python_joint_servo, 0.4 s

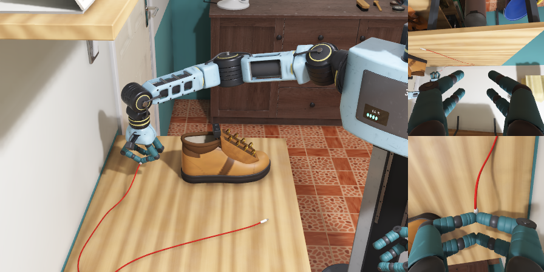R joints 58 68 -55 62 -106 92 -128, 467 -570 76, -7 -5 -100, 48 -88 1, 0, tips 19 -6 108, 19 7 108, -19 6 108, -19 -5 108. L joints 112 86 -125 127 -65 22 54, 470 175 186, 50 -71 -50, 82 58 0, 40, tips 19 28 131, 19 -28 131, -19 -28 131, -19 28 131. Torso joints 672. Base. Camera 1200 390 875, -62 -60 -51, -69 72 0
right.servo_j([1.013, 1.184, -0.958, 1.082, -1.851, 1.609, -2.237])
right.gripper.move(0.000)
right.move_thumb(0.019, -0.006, 0.108)
right.move_index(0.019, 0.007, 0.108)
right.move_middle(-0.019, 0.006, 0.108)
right.move_ring(-0.019, -0.005, 0.108)
left.servo_j([1.947, 1.497, -2.180, 2.218, -1.141, 0.387, 0.934])
left.gripper.move(0.040)
left.move_thumb(0.019, 0.028, 0.131)
left.move_index(0.019, -0.028, 0.131)
left.move_middle(-0.019, -0.028, 0.131)
left.move_ring(-0.019, 0.028, 0.131)
torso.move(0.672)
base.move(0.000, 0.000, 0.000)

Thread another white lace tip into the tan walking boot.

right.servo_j([1.052, 1.180, -0.937, 1.336, -1.826, 1.743, -1.970])
right.move_thumb(0.019, -0.002, 0.105)
right.move_index(0.019, 0.000, 0.103)
right.move_middle(-0.019, 0.000, 0.103)
right.move_ring(-0.019, 0.001, 0.103)
left.servo_j([1.948, 1.497, -2.180, 2.218, -1.142, 0.387, 0.935])
left.move_thumb(0.019, 0.027, 0.131)
